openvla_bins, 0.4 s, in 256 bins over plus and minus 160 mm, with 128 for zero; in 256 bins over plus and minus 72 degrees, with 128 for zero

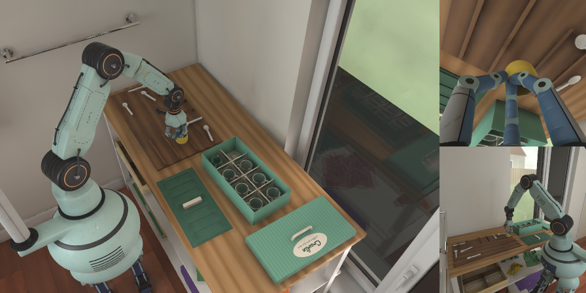R -185 -50 1653, 3 67 74, 81 -45 38, 2, tips 0 -17 145, 5 -1 145, -4 0 145. Base. Camera 1274, 0 -68 -73

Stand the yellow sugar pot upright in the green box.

141 121 115 128 124 124 23 128 128 128 128 128 128 128 128 128 128 128 128
